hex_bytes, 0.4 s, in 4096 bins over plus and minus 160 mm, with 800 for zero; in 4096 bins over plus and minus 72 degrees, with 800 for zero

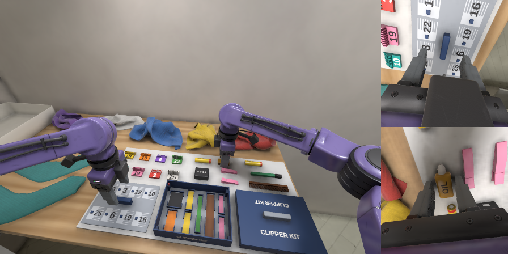R 132 497 455, 0 100 0, -13 0 -99, 37. L -212 441 287, 0 100 0, -13 0 -99, 60. Base. Camera 522, 0 59 81, 100 0 0

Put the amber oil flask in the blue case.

800800800800800800C418008008008008008005C9800800800
